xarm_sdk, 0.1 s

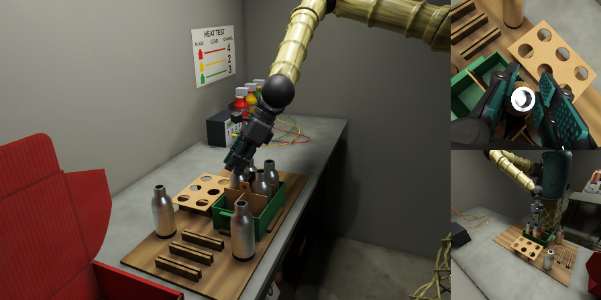R 777 -133 176, 53 7 -85, 13 -99 0, 30. Camera 736 672 555, 7 -92 -39, -100 -5 -6
arm.set_servo_cartesian([776.6, -133.4, 175.6, -179.7, -32.2, 7.1])
arm.set_gripper_position(226)

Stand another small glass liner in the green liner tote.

arm.set_servo_cartesian([775.5, -133.1, 167.1, -179.6, -32.1, 7.1])
arm.set_gripper_position(160)
